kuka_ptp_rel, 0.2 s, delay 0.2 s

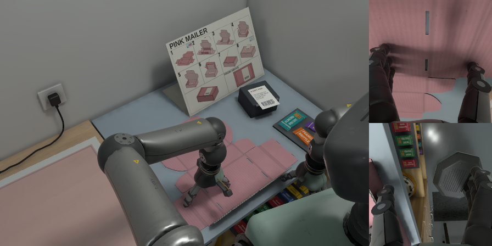R joints 90 52 -121 124 -63 -17 -39, 373 -249 37, 0 0 -100, -96 -29 0, 126, tips 0 -76 145, 23 74 147, 0 74 147, -23 74 147. L joints 81 13 -109 89 -69 -12 91, 498 32 18, 8 1 -100, -26 97 -1, 126, tips 0 76 145, 23 -74 146, 0 -74 146, -23 -74 147. Torso joints 777. Base. Camera -78 323 1059, 63 -23 -74, -35 -94 0

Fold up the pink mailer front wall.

R: PTP_REL {A1 1.46, A2 -3.14, A3 -0.05, A4 -3.31, A5 0.09, A6 2.82, A7 0.27}
L: PTP_REL {A1 -0.10, A2 -0.04, A3 -0.06, A4 -0.14, A5 0.10, A6 -0.04, A7 -0.09}
L: GRIP(117.5)
SET_torso({t1 1.0})
